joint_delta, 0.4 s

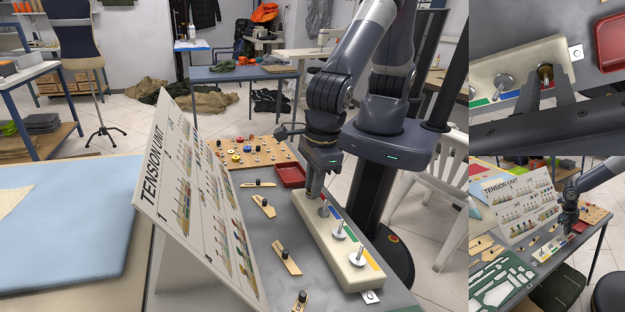R joints 0 44 82 0 54 38, 547 -2 53, 0 0 -100, -62 -78 0, 20. Torso joints 520. Base. Camera 1023 185 419, -64 -58 -50, -66 75 -2

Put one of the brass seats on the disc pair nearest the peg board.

R500502499500499499494 B500500500
